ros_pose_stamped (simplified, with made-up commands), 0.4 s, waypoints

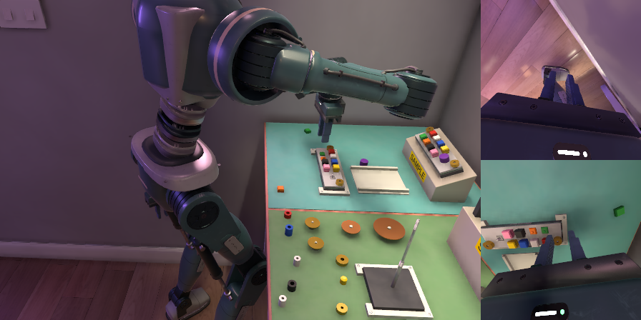R 388 -107 870, -1 0 -100, 45 89 -1, 29. L -7 320 404, -3 -1 -100, 100 1 -3, 21. Base. Camera -357 -784 1454, 45 69 -57, 84 -54 1
right_pose: {position: {x: 0.3879, y: -0.1068, z: 0.8695}, orientation: {x: -0.230, y: -0.973, z: 0.003, w: 0.003}}
right_gripper: {position: 0.0286}
left_pose: {position: {x: -0.0070, y: 0.3196, z: 0.4036}, orientation: {x: -0.704, y: -0.710, z: 0.014, w: 0.004}}
left_gripper: {position: 0.0206}
base: {forward: 0.0000, left: 0.0000, turn_left: 0.000}

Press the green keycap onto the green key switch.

right_pose: {position: {x: 0.4358, y: 0.0025, z: 0.8581}, orientation: {x: -0.146, y: -0.989, z: 0.000, w: -0.002}}
left_pose: {position: {x: -0.0071, y: 0.3196, z: 0.4036}, orientation: {x: -0.704, y: -0.710, z: 0.014, w: 0.004}}
base: {forward: 0.0001, left: -0.0001, turn_left: 0.000}
